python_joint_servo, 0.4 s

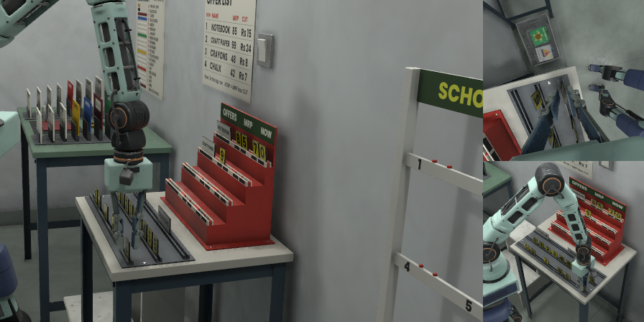R joints 12 44 -7 122 18 15 -142, 400 -126 40, 0 -1 -100, -96 -29 0, 21. Torso joints 433. Base. Camera 509 -1495 572, 10 97 -24, 99 -9 5
arm.servo_j([0.214, 0.764, -0.123, 2.138, 0.321, 0.254, -2.481])
arm.gripper.move(0.021)
torso.move(0.433)
base.move(0.000, 0.000, 0.000)

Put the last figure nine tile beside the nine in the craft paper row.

arm.servo_j([0.215, 0.764, -0.122, 2.139, 0.321, 0.253, -2.481])
arm.gripper.move(0.000)
